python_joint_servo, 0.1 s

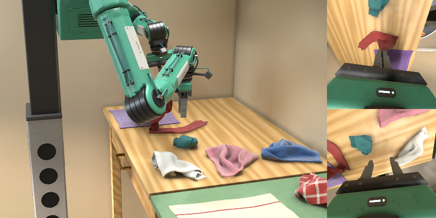R joints 13 29 -47 120 30 -106 66, 372 -139 309, -2 -1 -100, -17 -99 2, 50. L joints 49 36 -88 129 41 -94 -12, 368 99 369, 17 1 -99, -96 22 -16, 4. Torso joints 885. Base. Camera -136 -1748 846, 25 92 -30, 97 -26 0
right.servo_j([0.223, 0.506, -0.829, 2.096, 0.532, -1.851, 1.148])
right.gripper.move(0.050)
left.servo_j([0.861, 0.627, -1.542, 2.254, 0.708, -1.635, -0.206])
left.gripper.move(0.004)
torso.move(0.885)
base.move(0.000, 0.000, 0.000)

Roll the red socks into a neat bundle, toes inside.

left.servo_j([0.847, 0.638, -1.525, 2.173, 0.720, -1.570, -0.276])
